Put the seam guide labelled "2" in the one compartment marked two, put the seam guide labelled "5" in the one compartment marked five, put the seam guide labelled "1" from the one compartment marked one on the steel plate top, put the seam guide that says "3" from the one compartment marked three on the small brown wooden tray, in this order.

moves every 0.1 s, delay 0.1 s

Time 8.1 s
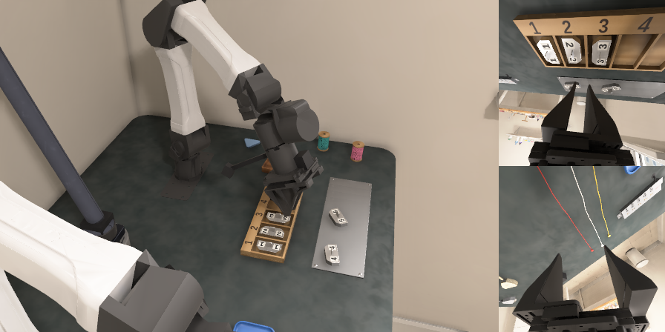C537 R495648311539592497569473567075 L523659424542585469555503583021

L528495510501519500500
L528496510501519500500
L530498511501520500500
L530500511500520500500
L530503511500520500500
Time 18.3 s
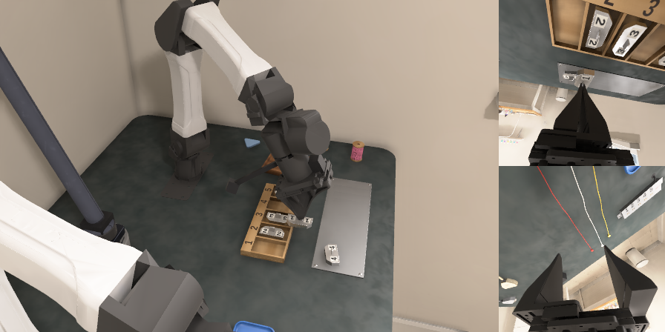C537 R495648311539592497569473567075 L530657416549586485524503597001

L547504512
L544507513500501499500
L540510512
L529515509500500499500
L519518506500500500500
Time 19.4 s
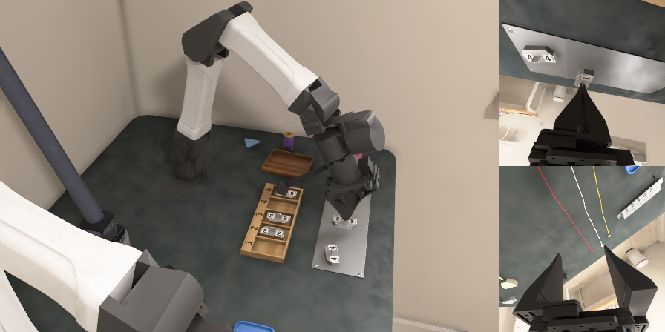C537 R495648311539592497569473567075 L550665424550585485524502597001

L500517500499499501500
L500514500499499501500
L500511500
L500510500499500501520
L499508500
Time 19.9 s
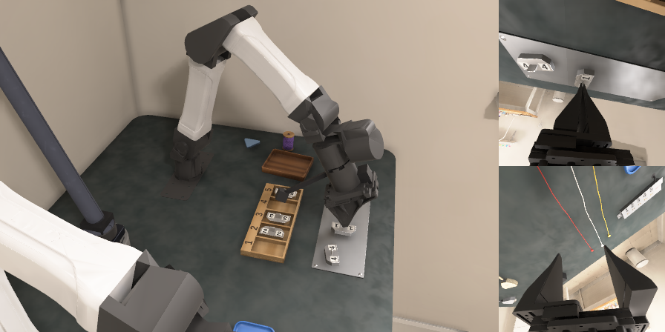C537 R495648311539592497569473567075 L550670424549586484524504597017

hold
hold
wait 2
L495489501500500500500
L489473502
L474464507500500500500
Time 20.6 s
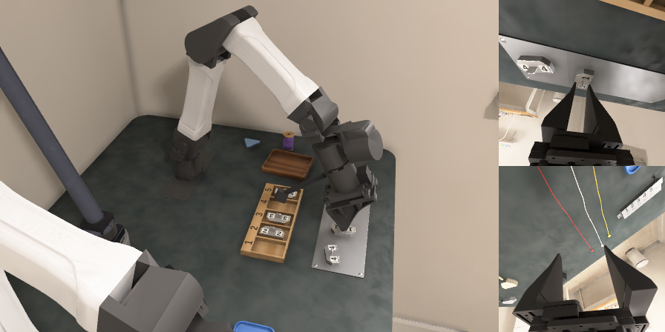C537 R495648311539592497569473567075 L548668424548586485524503597021

L461464508500500499500
L449473510500500499500
L445486512501500500500
L446499513502500502500
L452506510
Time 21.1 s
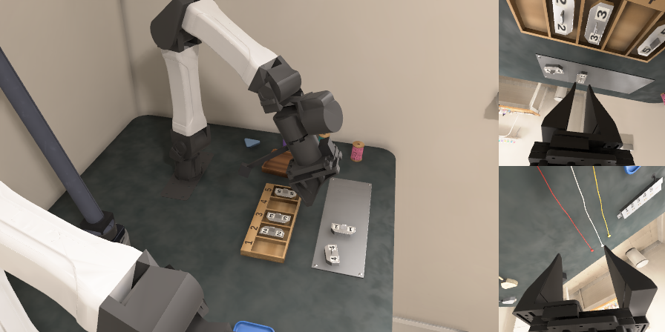C537 R495648311539592497569473567075 L523657428548587485525503597021

L466510507
L480511505501500499500
L491508503
hold
hold
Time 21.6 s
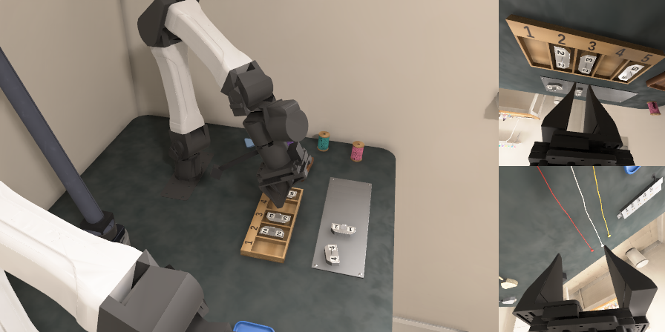C537 R495648311539592497569473567075 L516661430547587486525502597021

hold
L501510502500499500500
L501519503
L501522503501499501500
L501520503
L501517502
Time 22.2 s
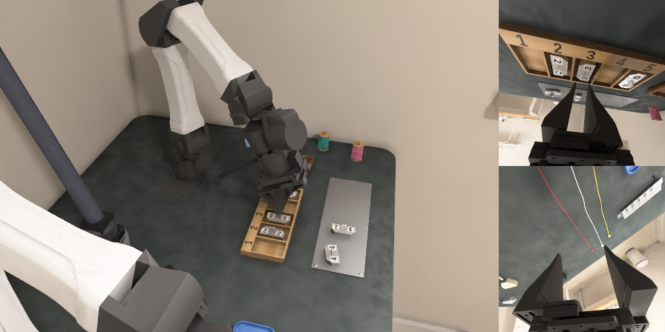C537 R495648311539592497569473567075 L516668430547587486524502597021

L499514502
L500509502
hold
hold
L499504502501499500479
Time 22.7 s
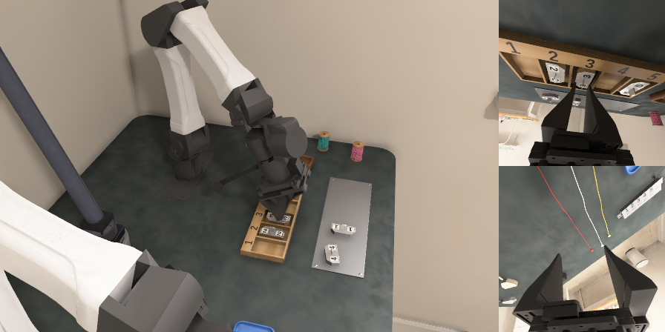C537 R495648311539592497569473567075 L516670430547587486524502597021

hold
hold
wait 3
L501491502500500500500
L503480505499500500500
L505470515
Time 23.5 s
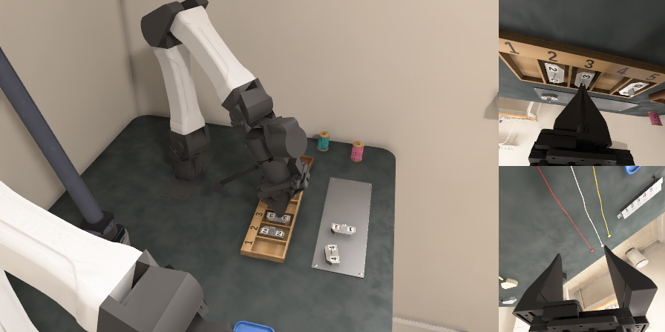C537 R495648311539592497569473567075 L516668431547588487524501597001

L508467527499500498500
L508471542500500498500
L507478553500500500500
L508485559500500500500
L508492560500501500500
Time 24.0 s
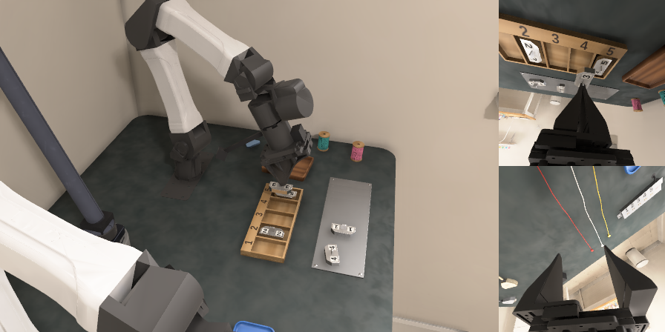C537 R495648311539592497569473567075 L519657450547588488523501597001

L509501557500501500500
L508510557
L507515551500500501500
L506516543
L505517531500500500500
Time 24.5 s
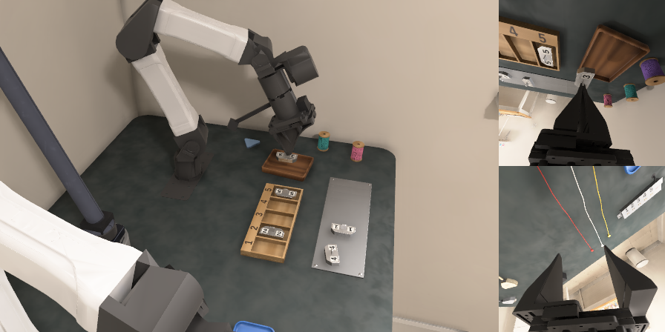C537 R495648311539592497569473567075 L523659478547587489524499597001

L503517519
L502512509500500500500
L501507503
hold
hold
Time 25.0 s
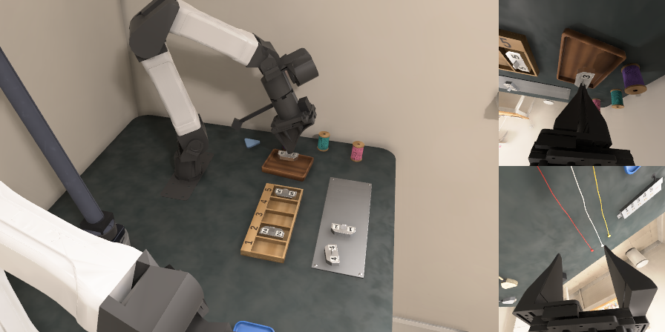C537 R495648311539592497569473567075 L524664485547587490523498597001

L500508501499500501500
L499514501
L499516501499500501500
L500513500
L501510500
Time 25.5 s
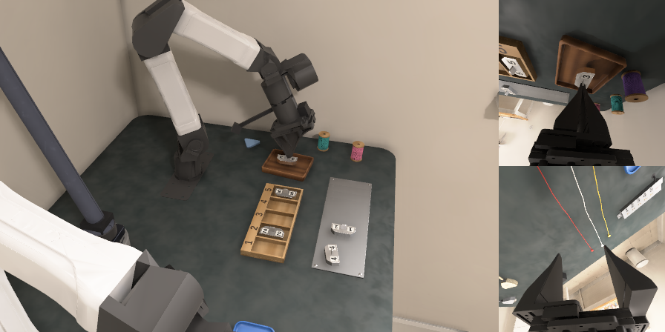C537 R495648311539592497569473567075 L524668485546588489523500597001

L500508499499501500520
L500506500
hold
hold
hold
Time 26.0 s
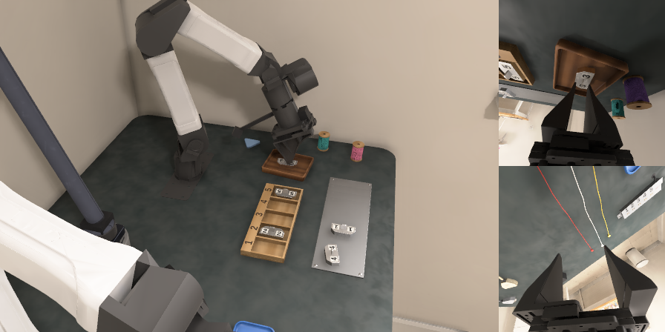C537 R495648311539592497569473567075 L525670485546588489524500597021

hold
L498489499500500500500
L497474499500500499523
L495459500
L495452500500500498534
L493454499
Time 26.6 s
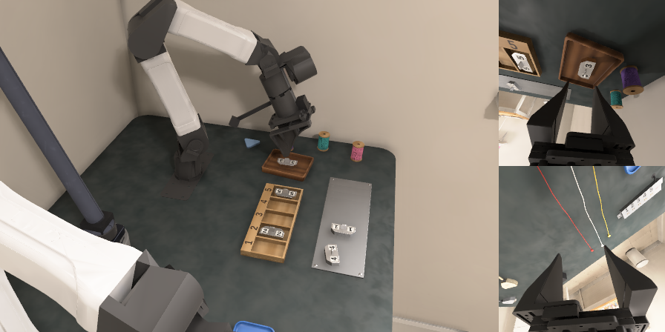C537 R495648311539592497569473567075 L522656485546588489523500597066

L490460499500500499510
L489468498
L491475497500501499500
L495484498
hold
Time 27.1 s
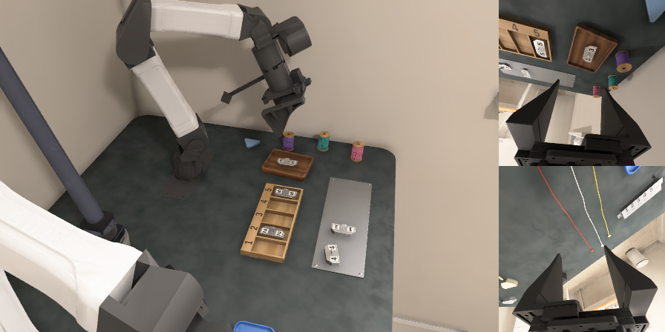C537 R495648311539592497569473567075 L518645484546588489523500597075

hold
hold
hold
hold
hold
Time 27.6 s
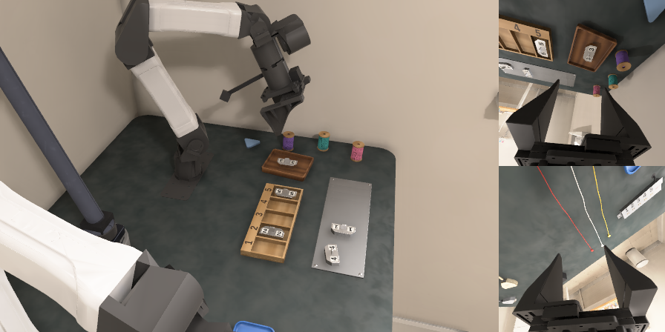C537 R495648311539592497569473567075 L518645484546588489523500597075

hold
hold
hold
hold
hold
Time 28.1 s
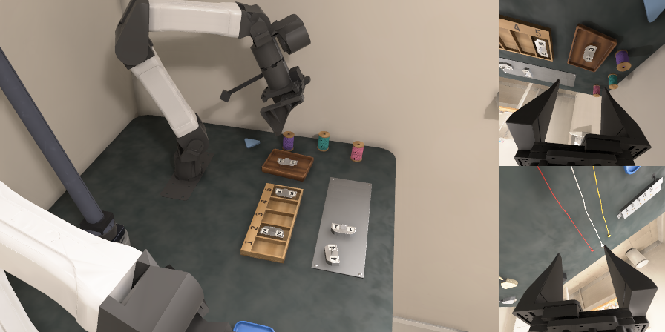C537 R495648311539592497569473567075 L518645484546588489523500597075

done
